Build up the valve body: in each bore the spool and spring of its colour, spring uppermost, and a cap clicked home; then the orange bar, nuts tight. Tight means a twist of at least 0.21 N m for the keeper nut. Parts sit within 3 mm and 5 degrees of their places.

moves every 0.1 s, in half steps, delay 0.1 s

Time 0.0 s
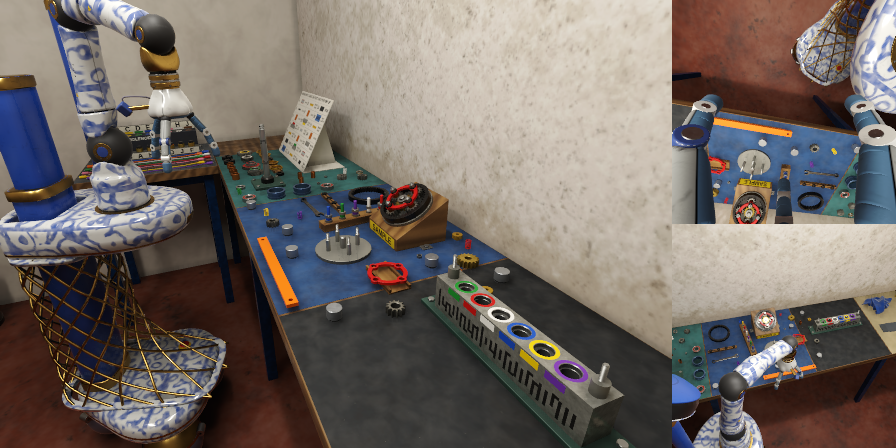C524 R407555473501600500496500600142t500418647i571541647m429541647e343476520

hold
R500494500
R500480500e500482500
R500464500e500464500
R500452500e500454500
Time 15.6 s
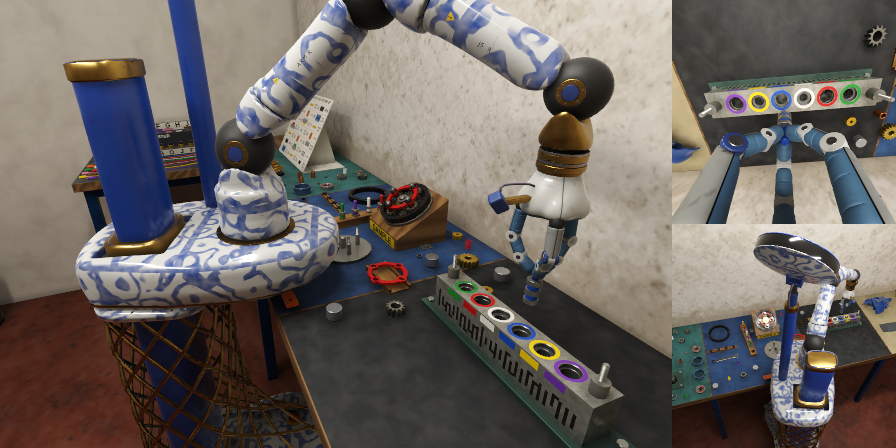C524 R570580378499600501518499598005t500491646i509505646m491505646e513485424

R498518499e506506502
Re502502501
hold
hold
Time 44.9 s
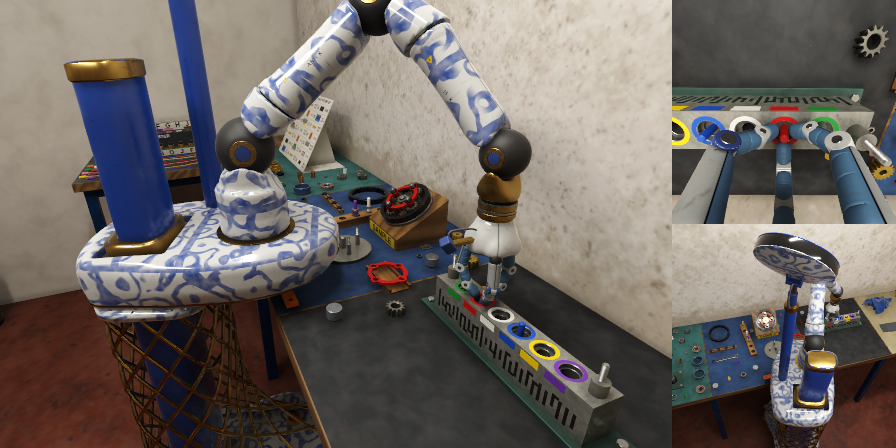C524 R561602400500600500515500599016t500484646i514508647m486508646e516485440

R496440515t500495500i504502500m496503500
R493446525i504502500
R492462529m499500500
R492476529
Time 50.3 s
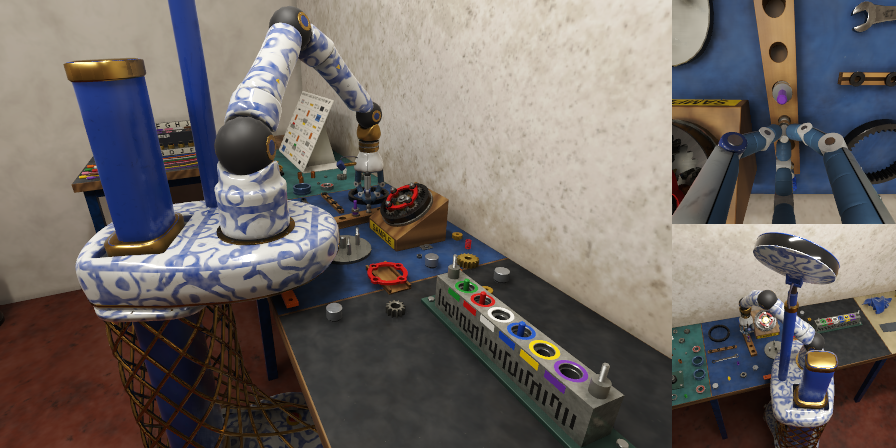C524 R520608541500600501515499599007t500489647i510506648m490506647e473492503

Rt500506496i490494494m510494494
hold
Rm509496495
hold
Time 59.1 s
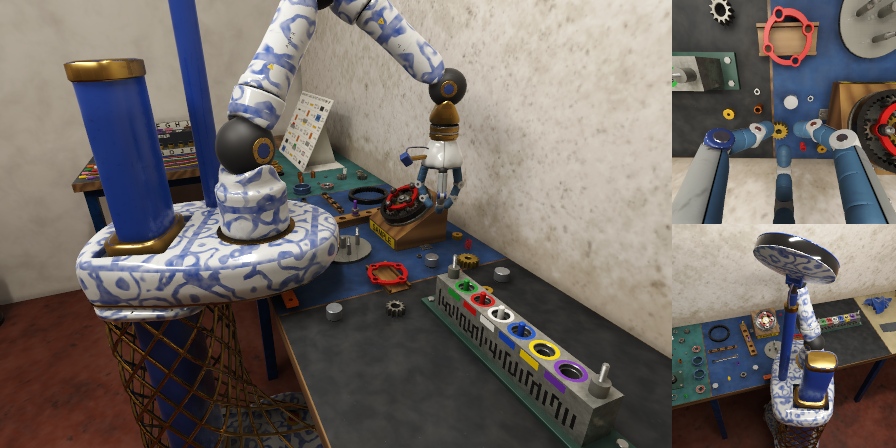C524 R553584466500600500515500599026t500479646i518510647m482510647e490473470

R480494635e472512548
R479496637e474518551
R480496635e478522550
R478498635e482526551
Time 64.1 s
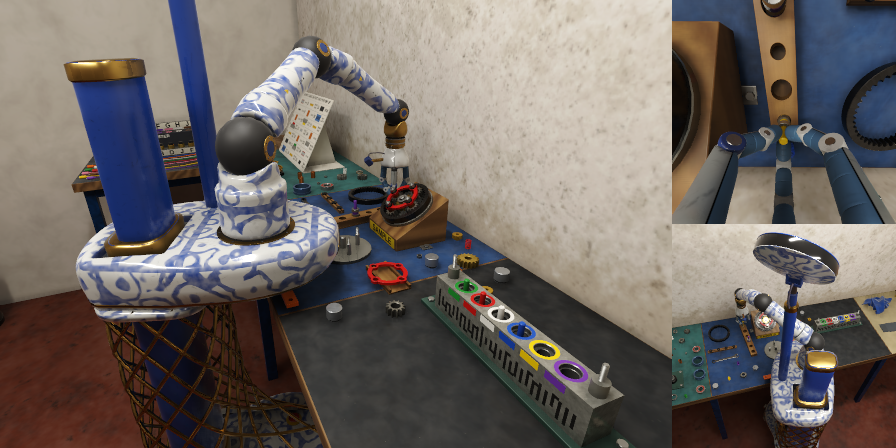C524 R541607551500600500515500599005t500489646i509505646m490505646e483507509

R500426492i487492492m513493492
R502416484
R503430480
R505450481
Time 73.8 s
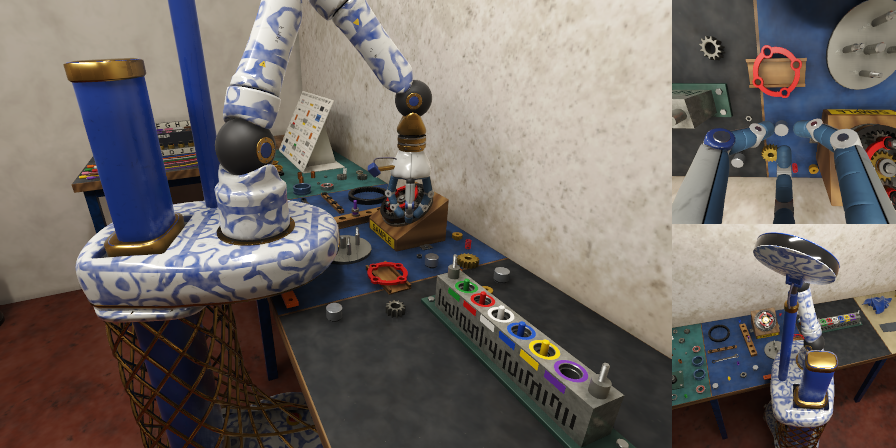C524 R535590468500600500515500599026t500479646i518510646m482511646e479469469

R451512626
R454512624
R454512624
R454512624e465522551
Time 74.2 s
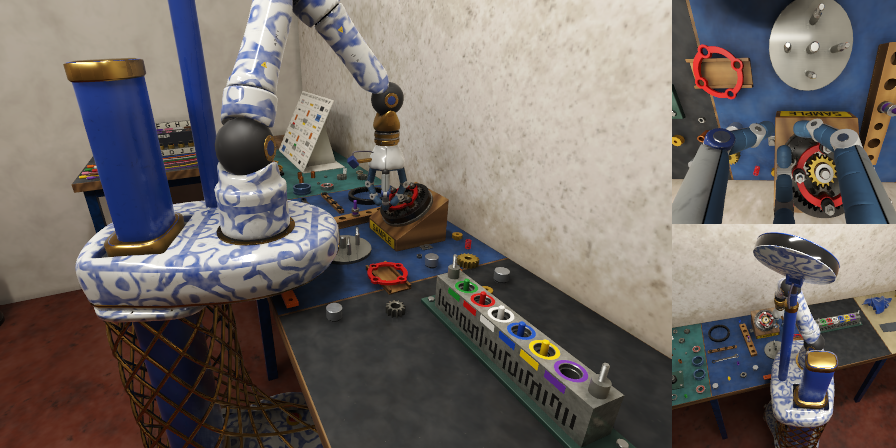C524 R526593491500600499515500599026t500479646i518510646m482511646e473471477

R454512624e464526555
R454512624e467530553
R455512620e470532550
R460512607e473530545
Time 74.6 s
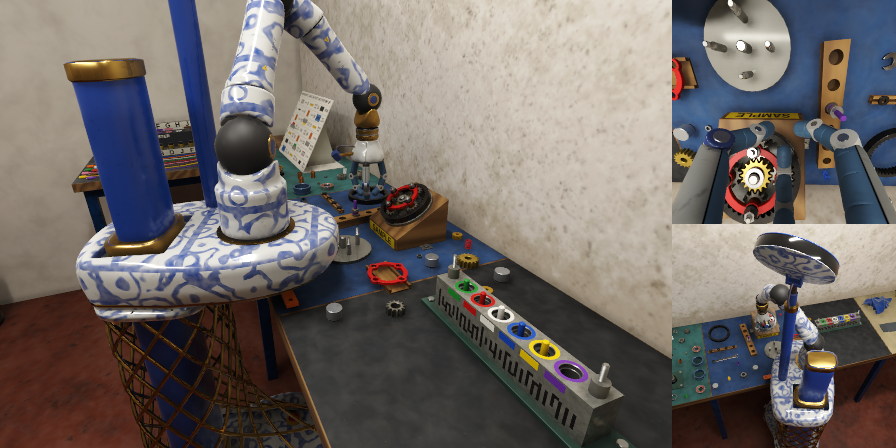C524 R515595521500600499515501599026t500479646i518510646m482511646e464478491

R466510588e480528536
R476506564e487520525
R485504541e491514516
R492500521
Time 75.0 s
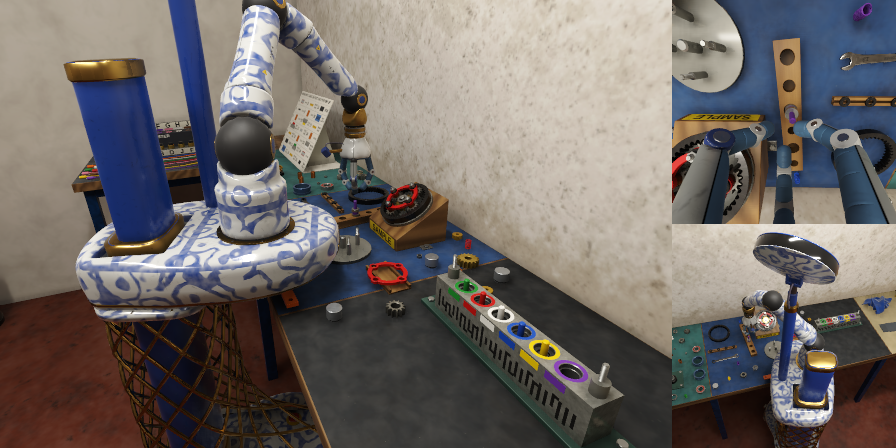C524 R509597535500600500515500599026t500479646i518510646m482511646e460483497

R498500506
hold
hold
hold
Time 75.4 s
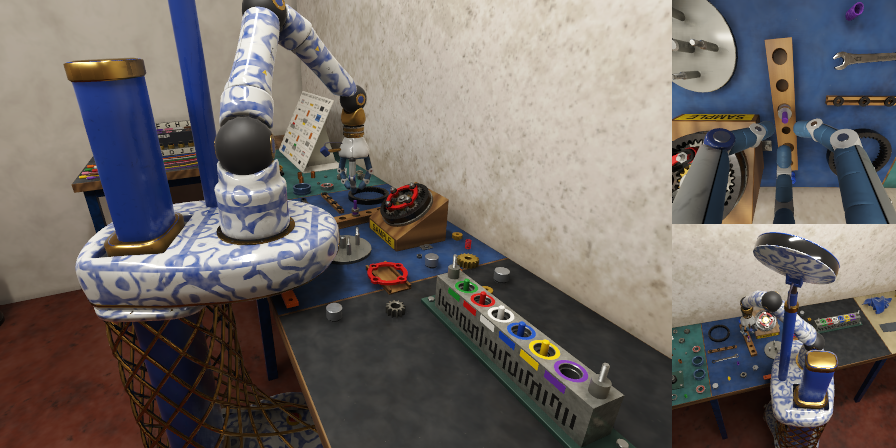C524 R509597536500600500515500599026t500479646i518510646m482511646e460483497

R500518500
R502536501
R501546502
R502546501t500502500i498499500m501499500
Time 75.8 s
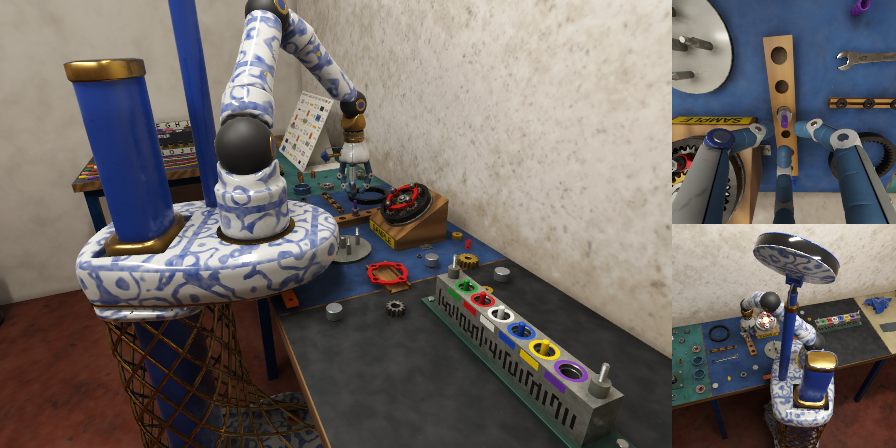C524 R509603536500600500515500599026t500479646i518510646m482511646e462486500

R500538500t500501499i498499499
R501528498t500504498i493496497m506497497
R500514500t500502500i498499500m502499500
Rt500501500i498499499m502499499
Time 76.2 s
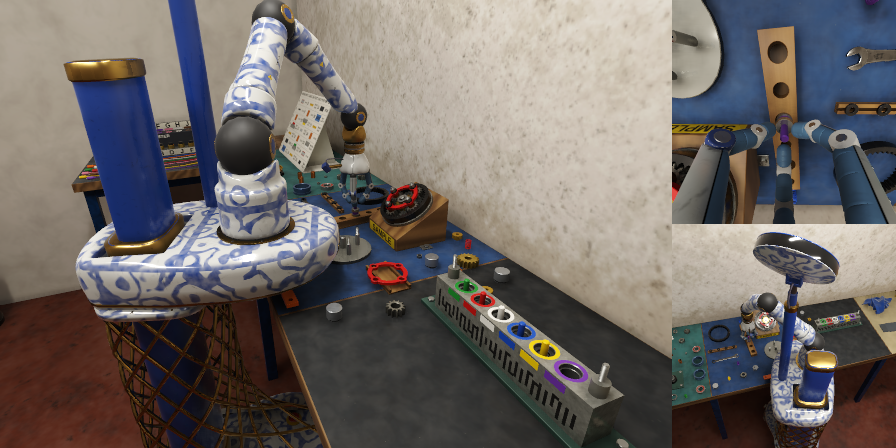C524 R509609536500600500515500599018t500482645i514508645m485509645e464489503

Rt500503499i496498498m504497498
Rt500502501i499499501m501499501
Ri499500502
Rt500501502m500500503
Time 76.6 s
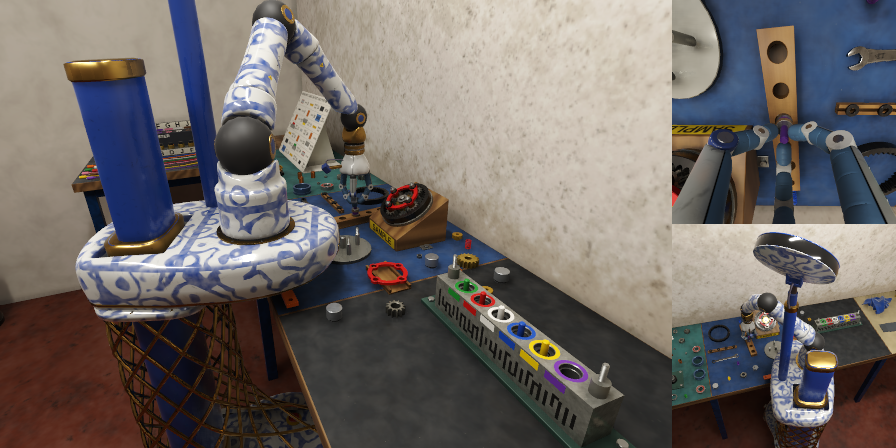C524 R509609536500600500515500599016t500484646i513508646m486508646e464489503

Rt500504501i497499501m502499501
Rt500505500i496498500m504498500
Rt500506500i496497500m505497500
Rt500506500i496497500
Rt500501500i500499500m504498500
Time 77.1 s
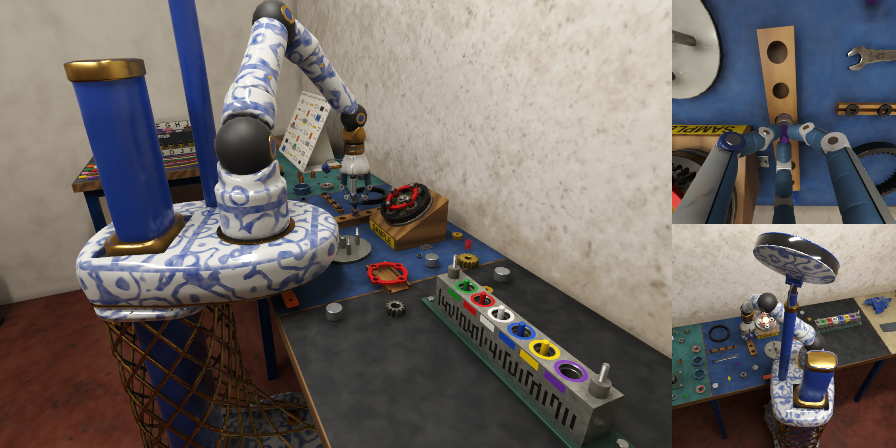C524 R509609536500600500515500599008t500489647i510506647m489506647e464489502

Rt500503498i496497498m504498498
Rt500506496i491495495m508496495
Rt500508496i490494494m508495494
hold
hold
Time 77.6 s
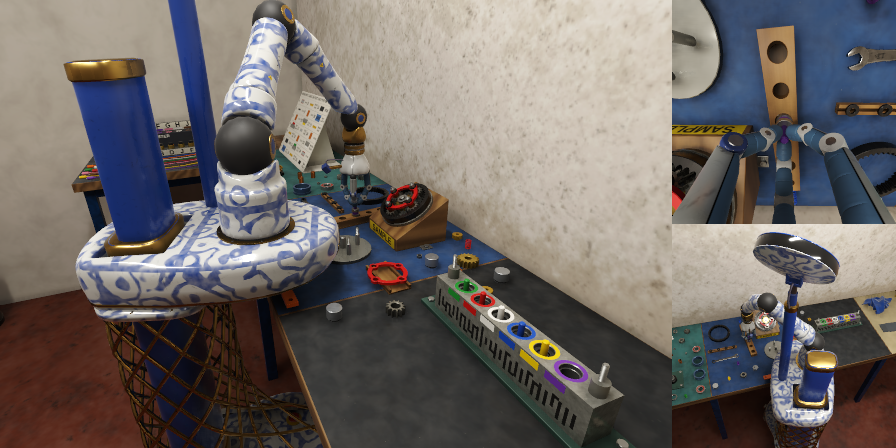C524 R509609536500600500515500599005t500490647i509506647m490505646e464489503

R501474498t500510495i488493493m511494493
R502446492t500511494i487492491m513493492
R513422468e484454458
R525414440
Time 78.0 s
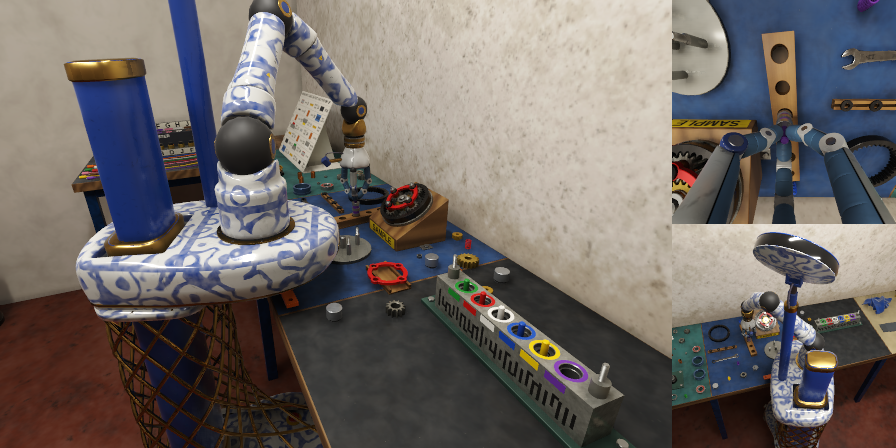C524 R510600534500600500515500599005t500490646i509506646m491506646e462483498

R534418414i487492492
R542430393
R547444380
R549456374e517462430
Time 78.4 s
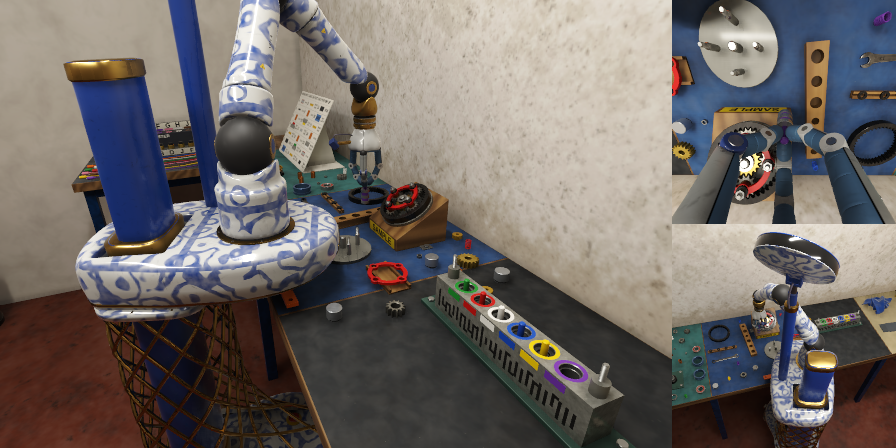C524 R517586516500600501515499599005t500490646i509506646m491506646e463474486

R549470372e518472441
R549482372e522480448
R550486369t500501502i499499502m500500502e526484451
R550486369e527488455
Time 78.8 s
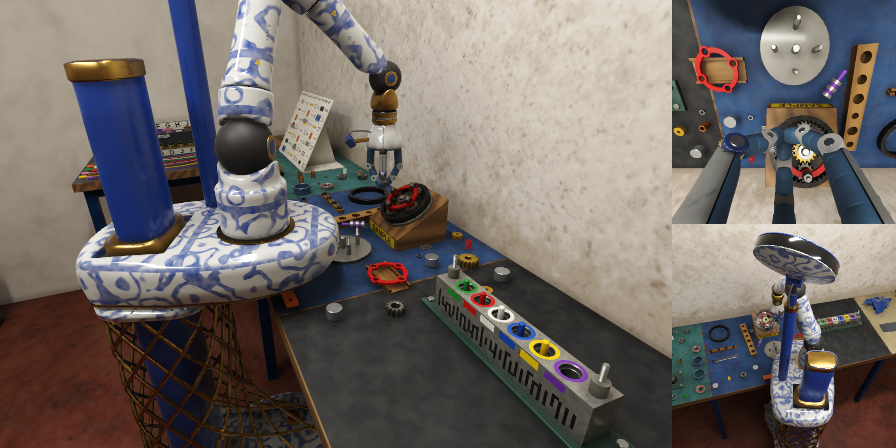C524 R528581487500600501515499599000t500493645i506504645m494504645e469466469

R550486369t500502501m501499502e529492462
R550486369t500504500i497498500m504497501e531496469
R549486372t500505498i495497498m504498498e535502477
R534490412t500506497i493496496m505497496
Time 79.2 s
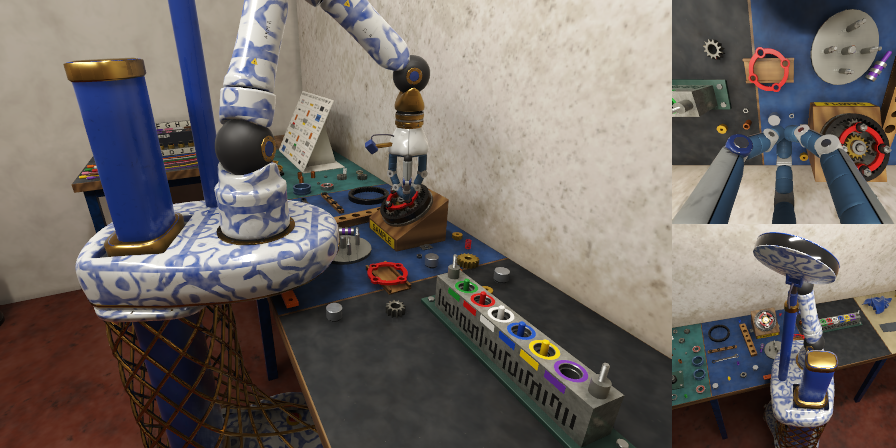C524 R537578463500600501515499599000t500493648i507504648m493504648e473465463

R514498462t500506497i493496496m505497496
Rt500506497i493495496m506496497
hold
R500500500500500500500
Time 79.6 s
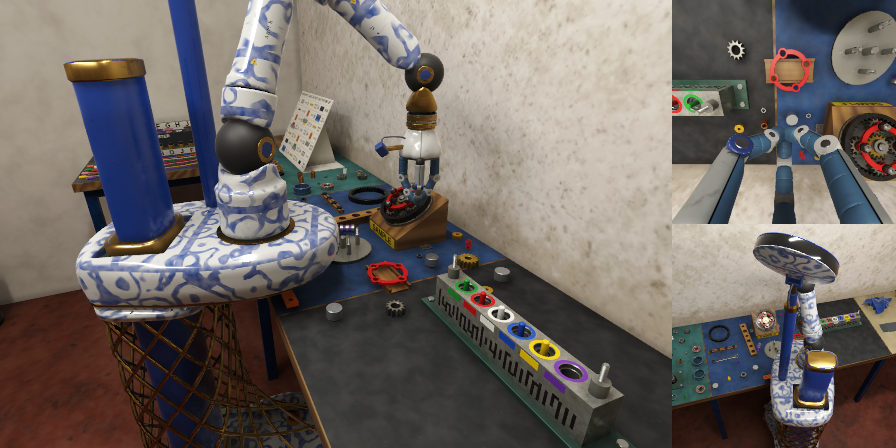C524 R540577455500600500515500599000t500493647i506504648m493504647e476465461

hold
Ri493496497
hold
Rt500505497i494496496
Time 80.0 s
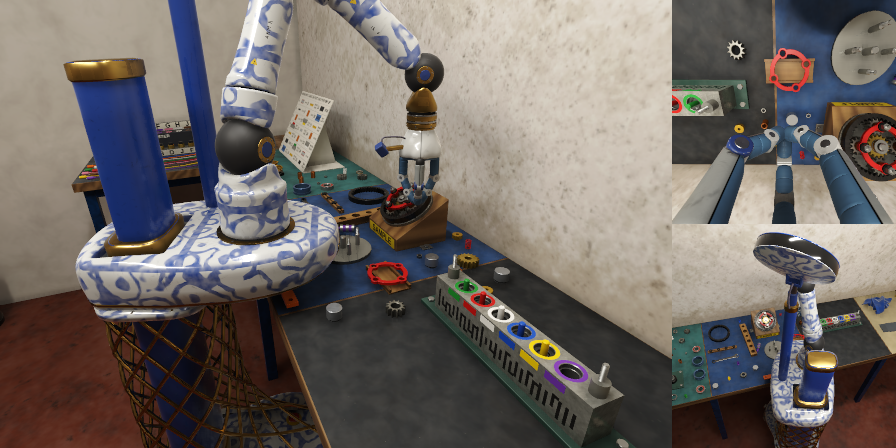C524 R540577455500600501515499599000t500493647i506504648m493504647e477465461

hold
hold
R489506518502526501500i494497497m505497497
R475514539502556501500t500499499i499500498m500500498
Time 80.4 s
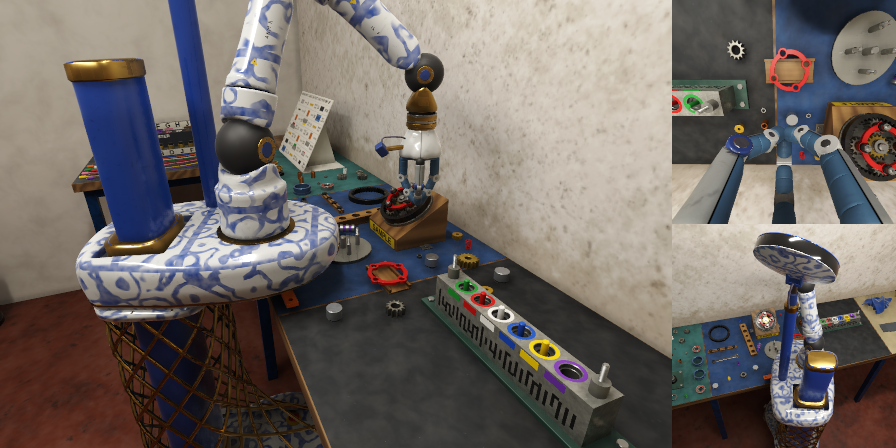C524 R540578456500600501522499598000t500493647i506504647m493504647e476465462

R464522556502578501500t500486500i511507500m490506500
R457526565504588501500t500477500i519511500m482510500e474506534
R457528567506594502500t500479500i519511500m482510500e471508540
R457526567506596502500e469510543
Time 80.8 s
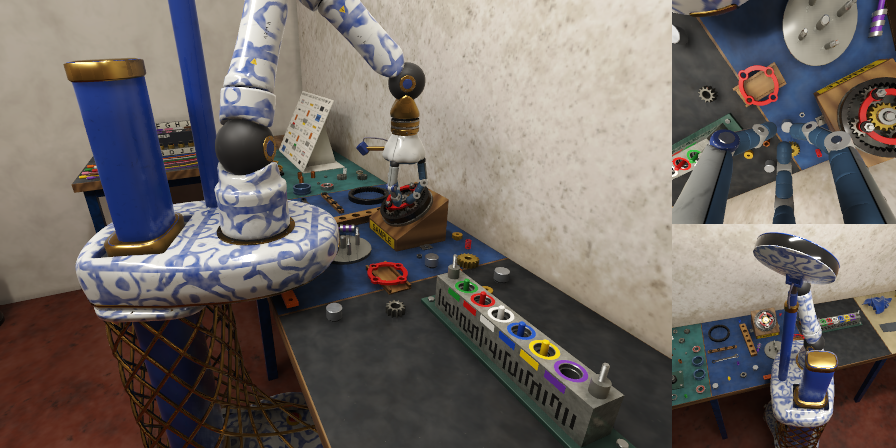C524 R531583469500600504574498568033t500474647i520512647m480512647e471466469

R457526567505596504500e469512545
R454528568505598504500e466516549
R456528569505596504500t500501500i501500500e464520550
R456526569507596506500t500501500i500499500e459524551
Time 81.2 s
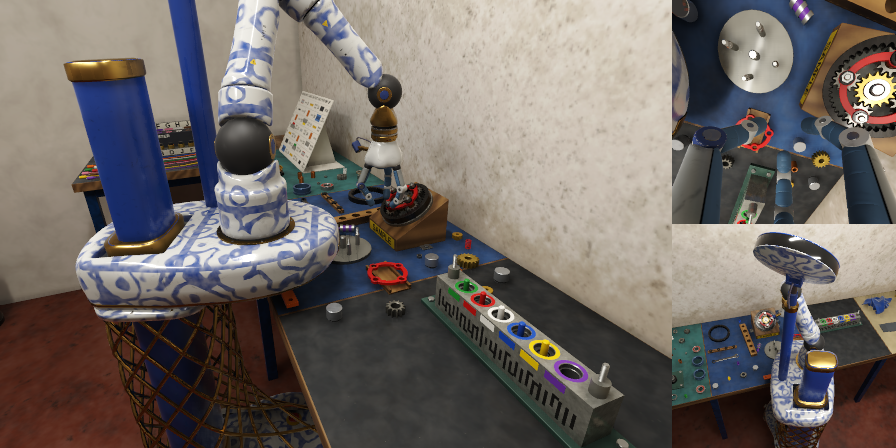C524 R522589484501600506600499504045t500469647i526516647m474515647e463470479

R456526569509596506500e457528551
R457526567507596506500
R457528567506596508500
R456528569508596510500
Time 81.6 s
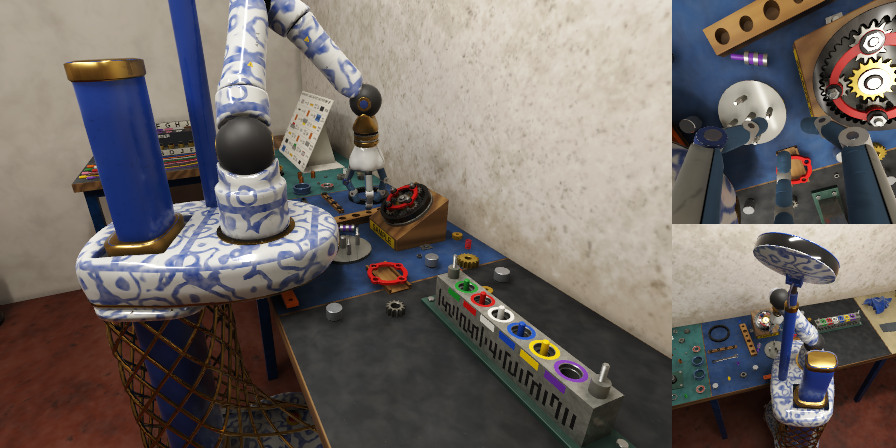C524 R513595499501600510579505440044t500470647i526515647m474515647e454476490

R456528569508594510500e452536541
R459530568508594510500e450540540
R464542556508594510500e464544542
R472554542508588510500e479546540
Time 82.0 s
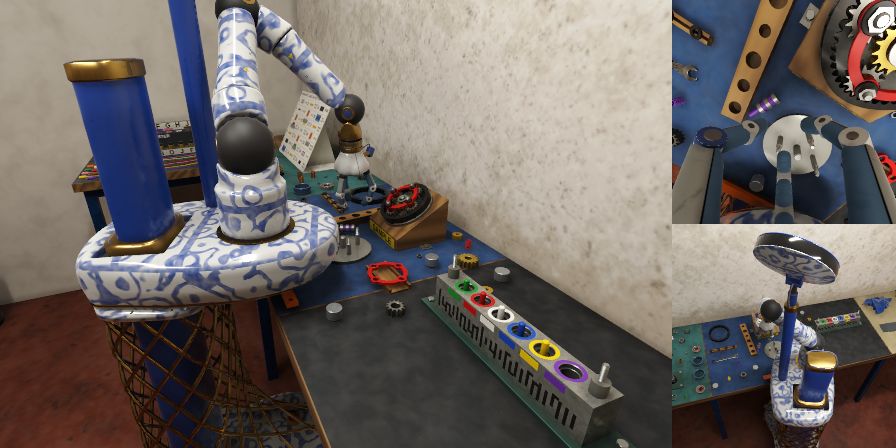C524 R504602513501599513523513404044t500470647i526515647m474515647e444485499

R485552523506562508500
R494540509503532505500
R500522500
R501508498502502501500
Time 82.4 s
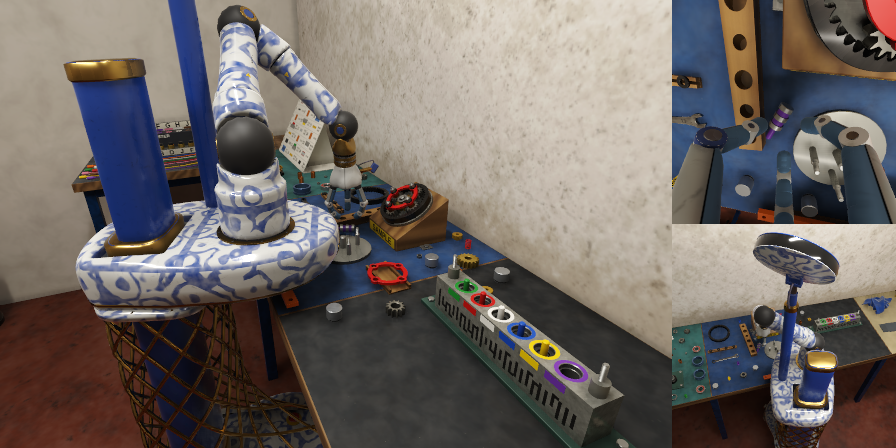C524 R503610516501599515493515401044t500470647i526515647m474515647e444491504

hold
hold
hold
R499516504500498500500
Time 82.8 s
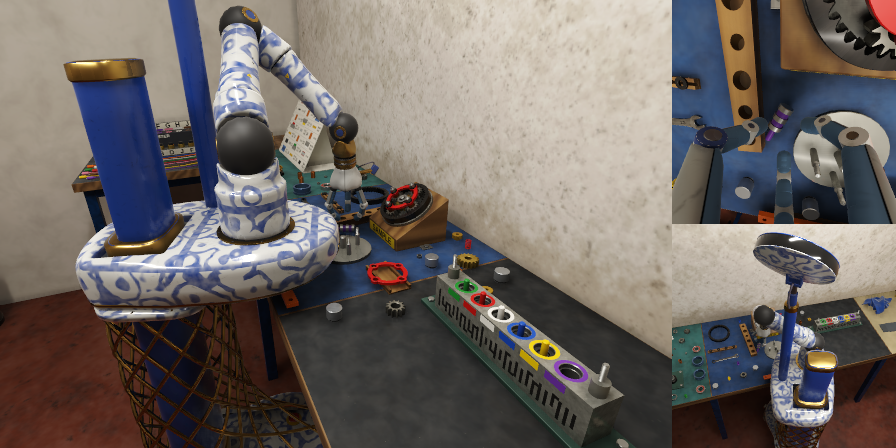C524 R502610516501599516493516402044t500470647i526515647m474515647e444491504

R498532508500496500500
R498538506
R499532504e503528519
R498528499
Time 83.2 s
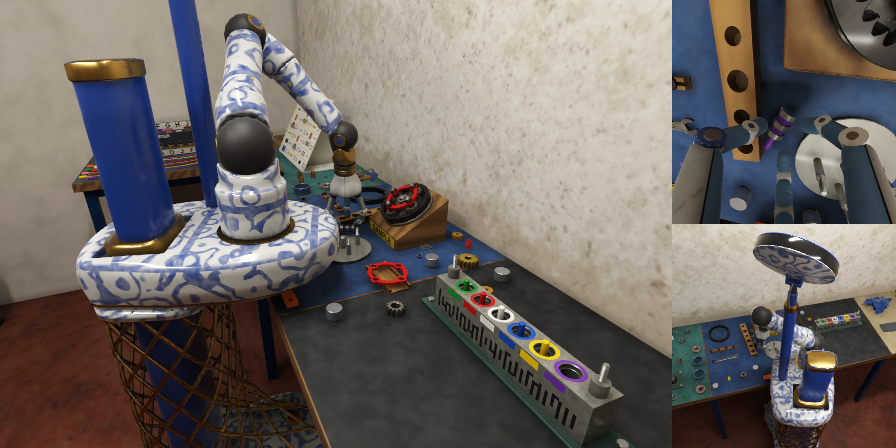C524 R502617517501599516495516401044t500470647i526515647m474515647e446496508

R498524499
R501522498
R501520498
R500512500
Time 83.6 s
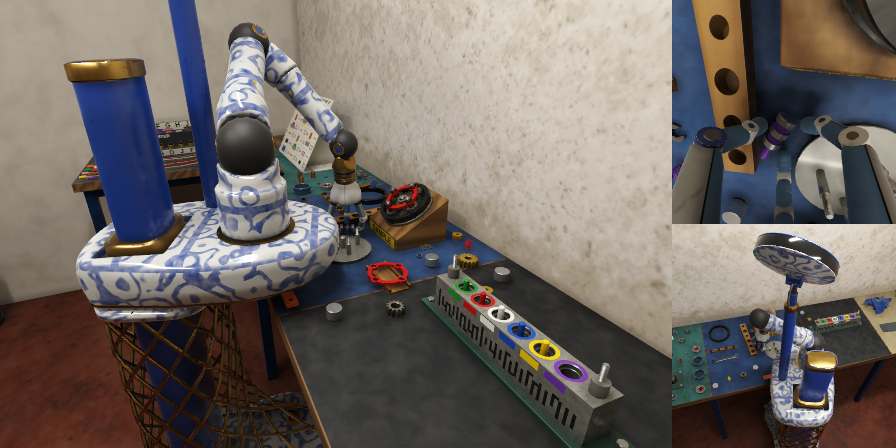C524 R502622517501599516495516401044t500470647i526515647m474515647e447500511

R500504500
hold
Rt500503500i497499500m502499500
Rt500506500i496498500m504498500
Ri496498500
Rt500506500i496497500m504498500
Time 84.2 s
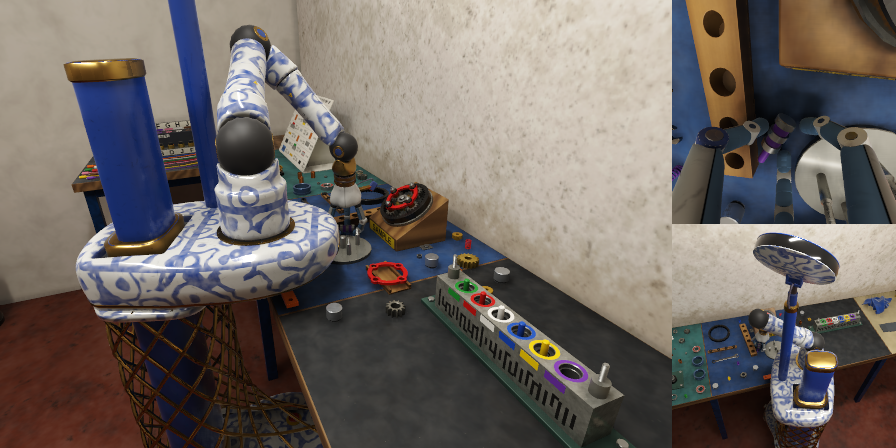C524 R502623517501599516495516401038t500474647i524514647m476514647e448501511

Rt500500499i496497500m504498500
Rt500499500i500499500m504497500
Rt500504499i496498499m503498499
Rt500509497i493496496m505496497
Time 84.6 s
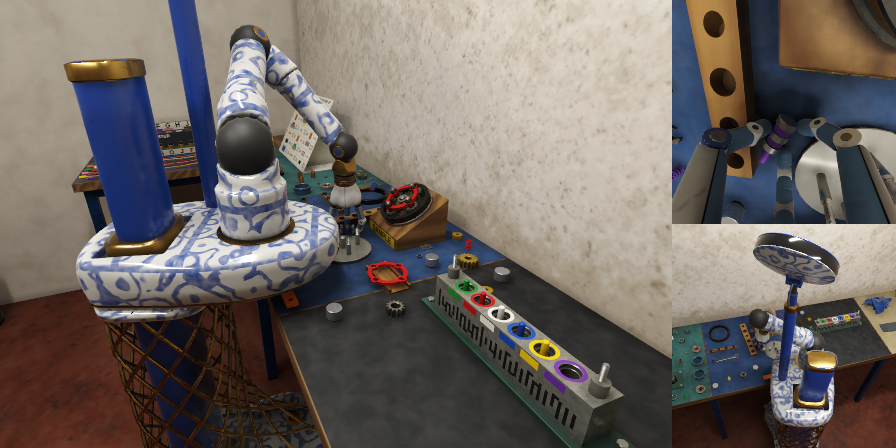C524 R502623517501599516495516401034t500474647i522512647m480512647e448501511

Rt500513496i489493495m508495496
Ri491493495m507494496
Ri492493496m508494496
Rt500510496
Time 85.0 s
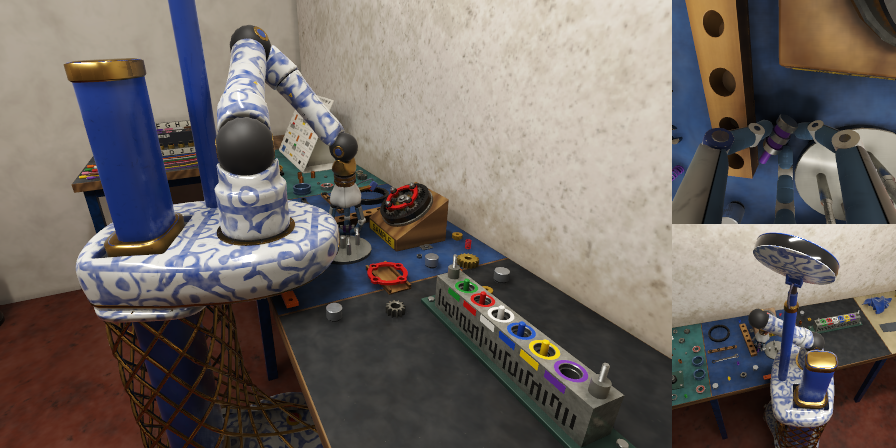C524 R502623517501599516495516401027t500477647i516512645m483512645e448501511

hold
hold
R500474500
R500448500
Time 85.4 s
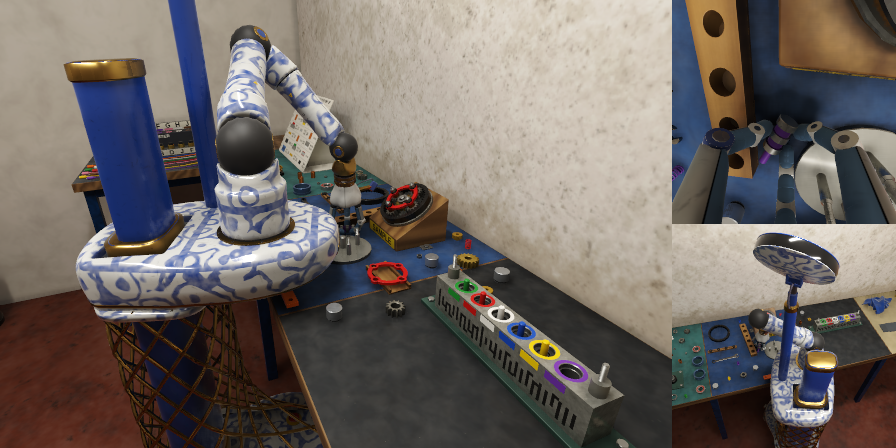C524 R502621517501599516495516401025t500477647i515512645m485512644e447499510

R500418500e474442458
R502400501e469438448
R511406491498496499500
R520426479498494499500
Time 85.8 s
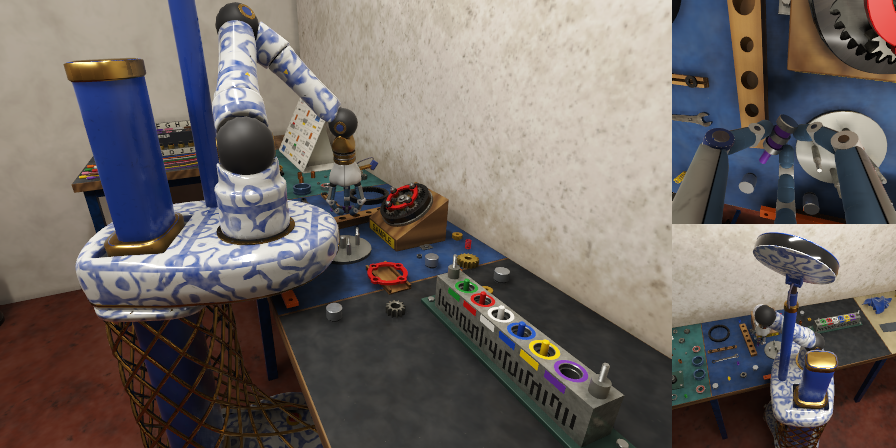C524 R502605517501599516495516401025t500477647i515512644m485512644e443490503

R523452477498494499500
R523474477498494499500
R529484469498494499500
R538482459498492499500
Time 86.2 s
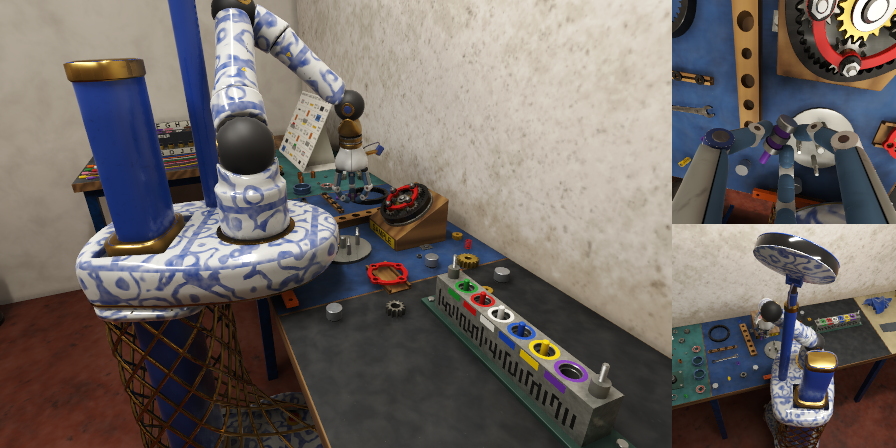C524 R507596512501599515500515401025t500477647i515512644m485512644e444483496

R542482453498492499500
R541486455498494499500e532496498
R532490465498494499500e525500501
R526490472498494499500e521500499
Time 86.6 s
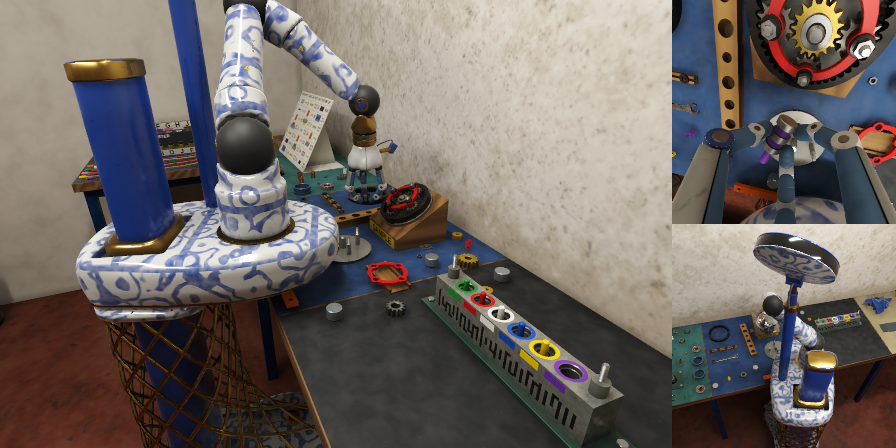C524 R516593502500599514505514401025t500477647i515512644m485512644e452481495

R535488462498494499500e532496496
R548488447498492499500e545496496
R550490445498492499500
R542492451498492499500
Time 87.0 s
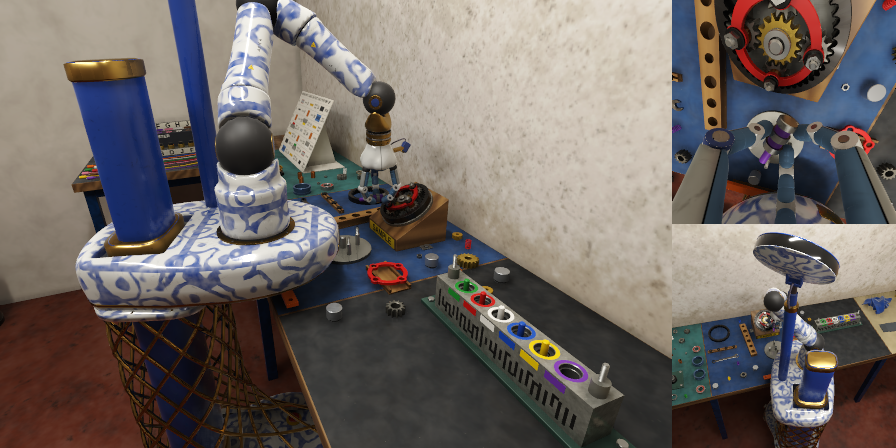C524 R525591492500599513511513401025t500477647i515512644m485512644e461480494

R531492463499494498500
R525494468499494498500
R530494452498494499500
R536492429496492499500
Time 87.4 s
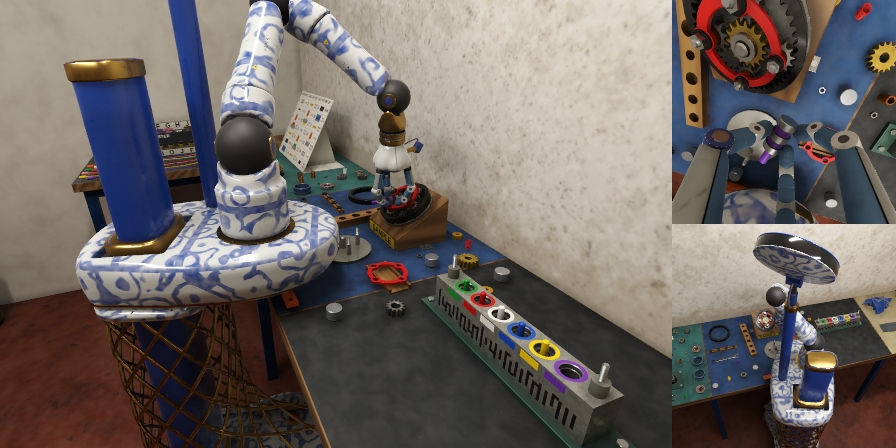C524 R531590483501599512515512402025t500477647i515512644m485512644e468480492

R534488408496488499500e550494476
R526486397496486499500e550490470
R519488391496486499500e549488464
R514488390496488499500e546490459
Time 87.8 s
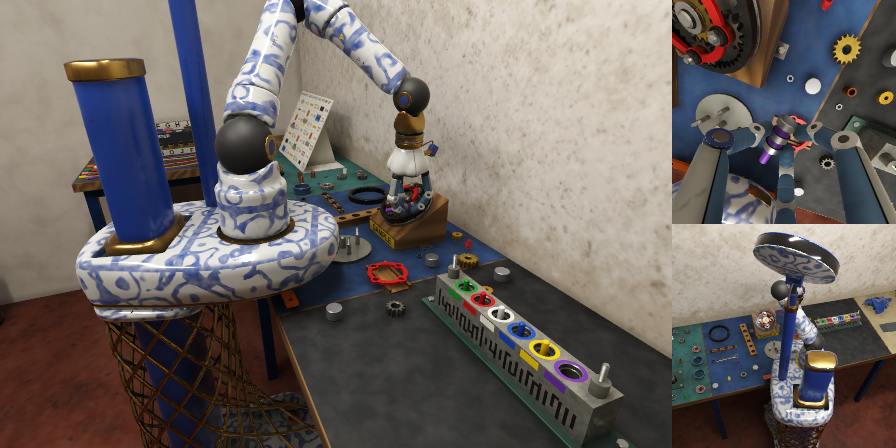C524 R537588463501600510525509403025t500477647i515512644m485512644e478477486

R512488389498488499500e547492457
R509488397498488499500e544494460
R507492436496492499500e527498476
R502496476
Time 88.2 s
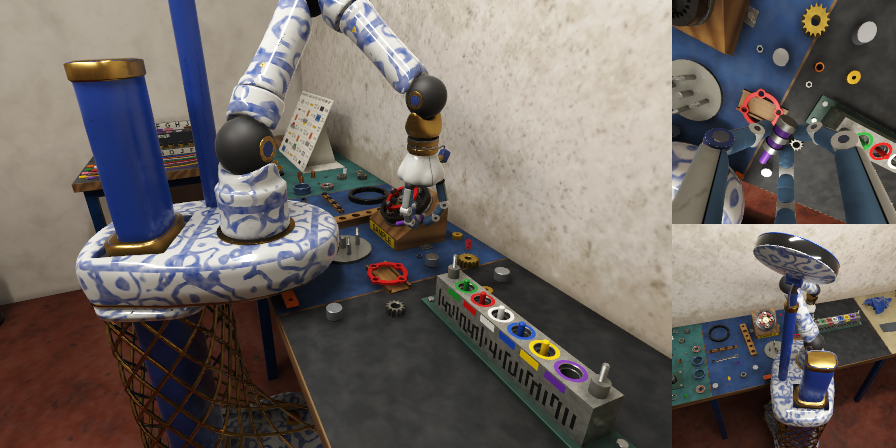C524 R540586443501600509532508406025t500477647i515512644m485512644e487476478

hold
R499500502
hold
hold
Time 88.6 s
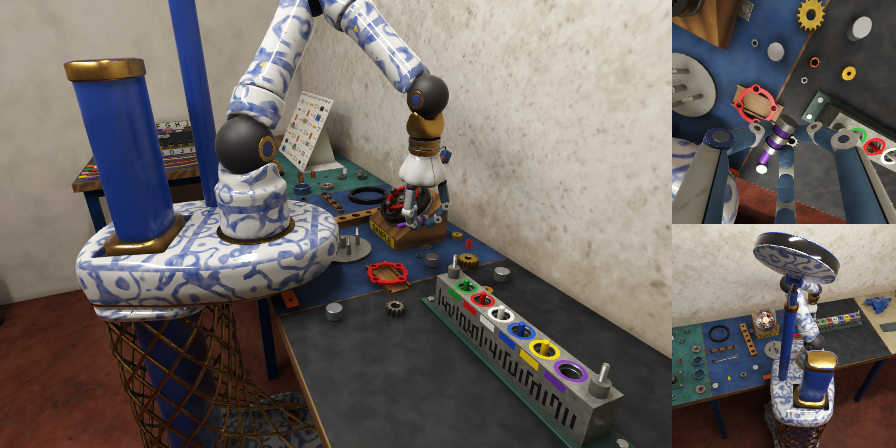C524 R540586442501600508532507406025t500477647i515512644m485512644e487476478

R505496458500494500500
R509492415500488500500
R511492406498488499500
R508494424498492499500
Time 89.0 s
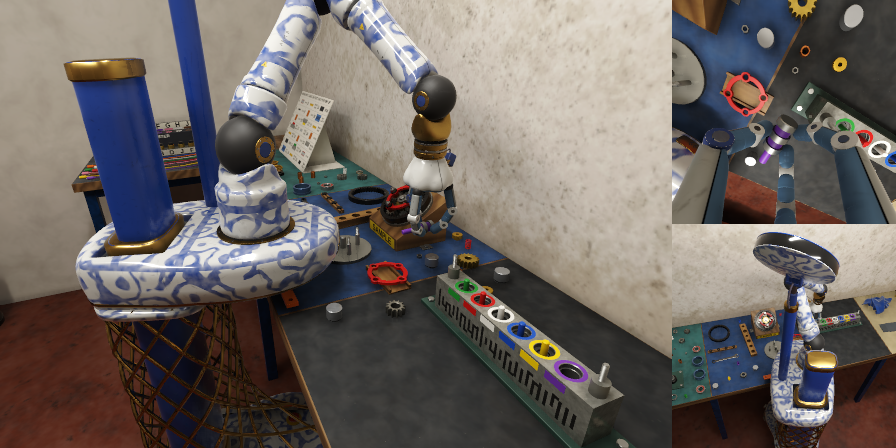C524 R541585431501600508537507407025t500477647i515512644m485512644e491476474

R505496450498494501500e528508481
R504498462e520508487
R503498457498494499500e519506482
R500498448498494499500e523506475
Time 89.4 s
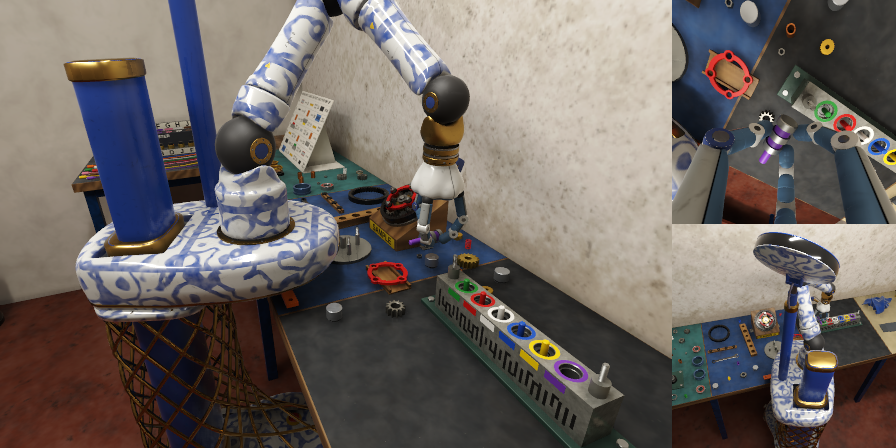C524 R542585421500600506541506409025t500477647i515512644m485512644e497477468

R499500452498494499500
R496502462498496499500
R490510454498494499500
R484522436498492499500
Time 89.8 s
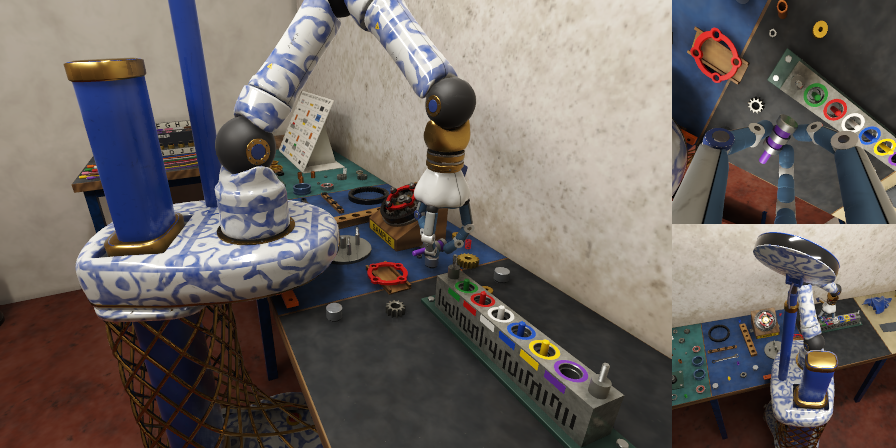C524 R541585409500600505545504411025t500477647i515512644m485512644e502478461

R479536418498488499500
R475544408498488499500e550526437
R474548404498486499500e551532433
R474548404496486501500
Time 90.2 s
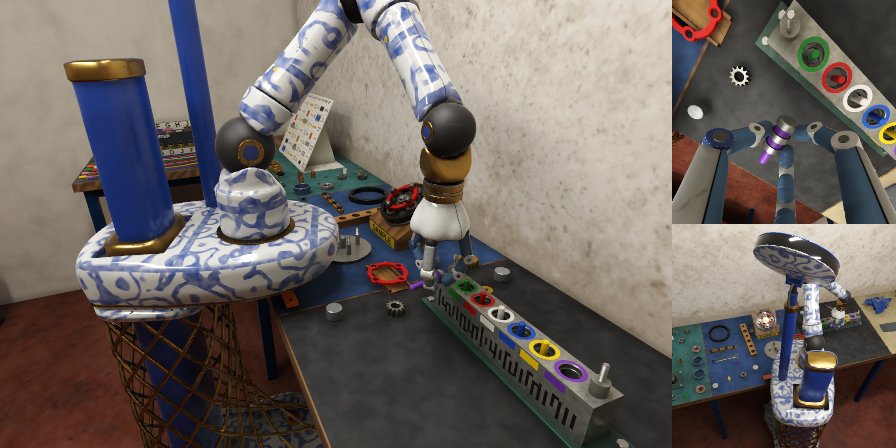C524 R536594391500600504553503415025t500477647i515512644m485512644e512483448

R475548402496486501500
R474546404496488499500
R476548406498488499500
R477554411498486499500e528546419
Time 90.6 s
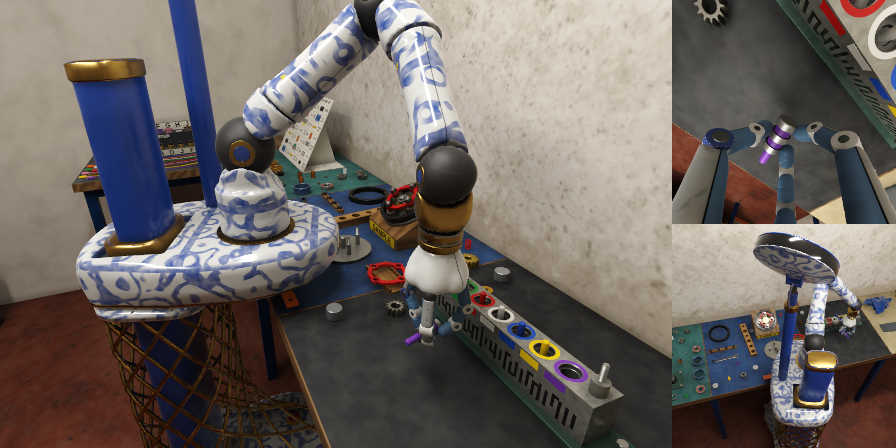C524 R531605371500600502561502421025t500477647i515512644m485512644e519490431

R482564435496488499500e525550432
R490570462496490499500e520546449
R496560484e515536467
R497544495498496499500e512526480
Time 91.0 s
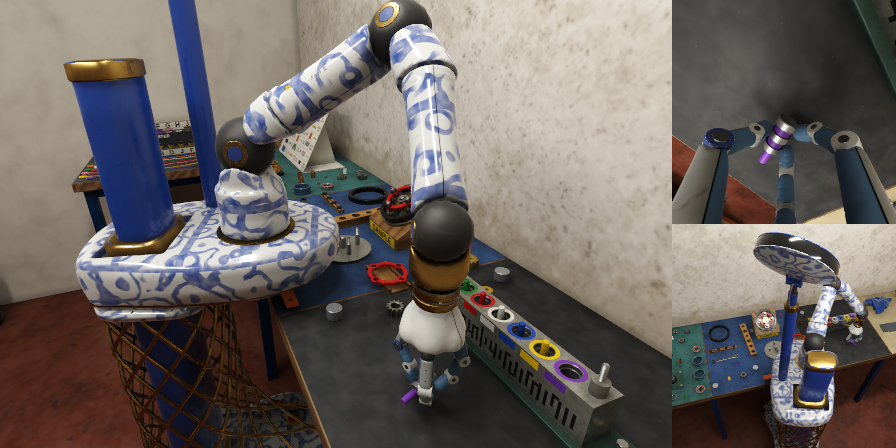C524 R529618361500600500566500425025t500477647i515512644m485512644e524500419

R500524500
R499514502i496494497
R501506502t500506497i499496499m500496499
Rt500498499i507500501m493500501
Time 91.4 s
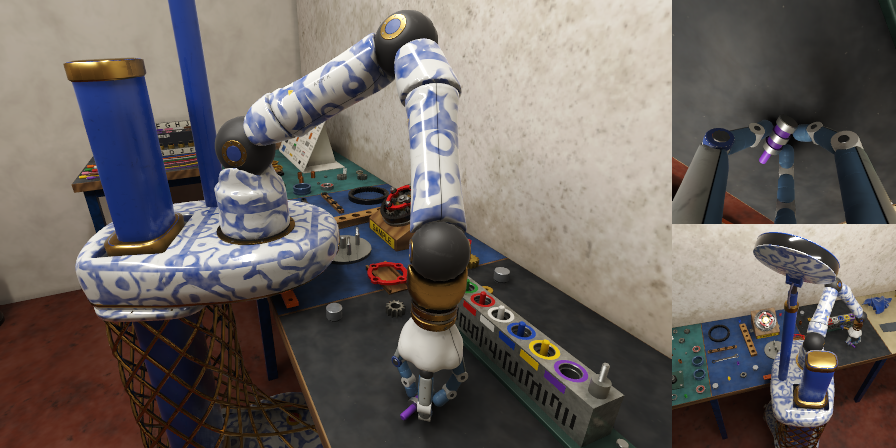C524 R529622361500600500567500426025t500477647i515512644m485512644e525502418

Rt500493500i512503502m488503502
Rt500492500i513504502m488504502
Rt500493500i510504502m490504502
Rt500497500i504502501m496502501
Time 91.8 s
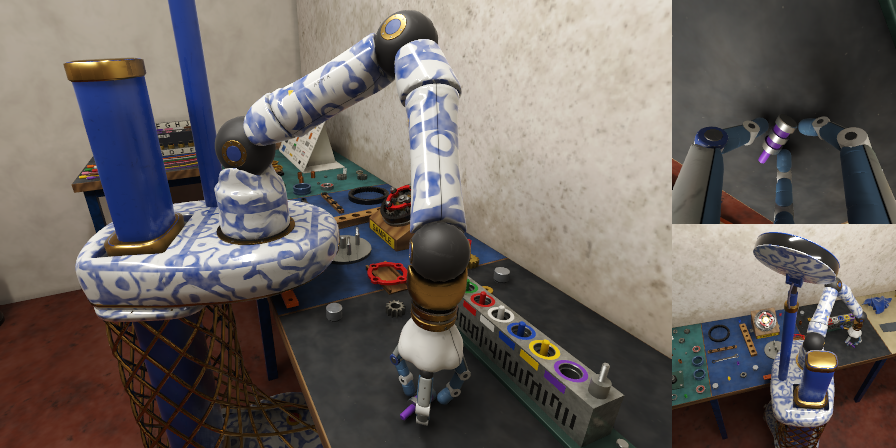C524 R529622361500600500567500426043t500470647i525515646m475515646e525502418

Ri501500500m499500500
Rt500501500
hold
Ri499500500m501500500
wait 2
R500480500
R500458500
